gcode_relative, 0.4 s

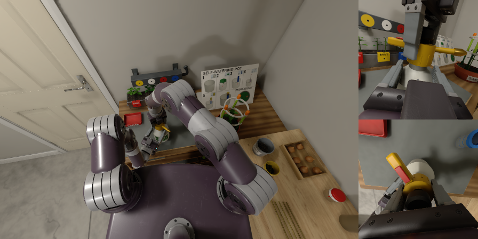R 441 126 177, 1 0 -100, 47 -88 0, 61. L 423 134 136, 90 -42 12, -43 -90 0, 73. Base. Camera 8 3 950, 52 0 -86, 1 -100 0

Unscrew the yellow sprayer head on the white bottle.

T1 G91 G1 X-0.7 Y0.1 Z0.5 A0.1 B0.0 C0.3 S84.5
T2 G91 G1 X-0.7 Y0.1 Z0.3 A0.0 B0.0 C0.0 S68.0
